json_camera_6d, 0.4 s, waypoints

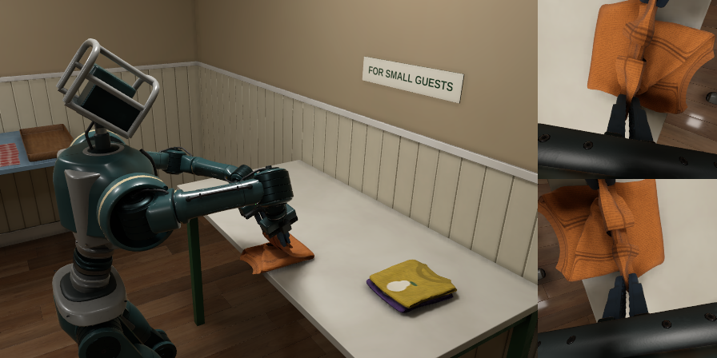R 53 204 1535, 22 75 62, 80 -50 32, 6. L -13 164 1638, 35 83 43, -81 50 -31, 7. Base. Camera 874, 0 -92 -38
{"right": {"position": [0.053, 0.204, 1.535], "rotation": [-0.551, -0.426, 0.718, 0.804, -0.501, 0.319], "gripper": 0.006}, "left": {"position": [-0.013, 0.164, 1.638], "rotation": [0.477, 0.235, -0.847, -0.805, 0.503, -0.314], "gripper": 0.007}, "base": [0.000, 0.000, 0.000]}

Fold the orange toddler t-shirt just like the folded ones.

{"right": {"position": [0.038, 0.214, 1.538], "rotation": [-0.556, -0.426, 0.714, 0.790, -0.537, 0.295], "gripper": 0.004}, "left": {"position": [-0.026, 0.174, 1.639], "rotation": [0.465, 0.235, -0.853, -0.794, 0.537, -0.285], "gripper": 0.007}, "base": [0.000, 0.000, 0.000]}
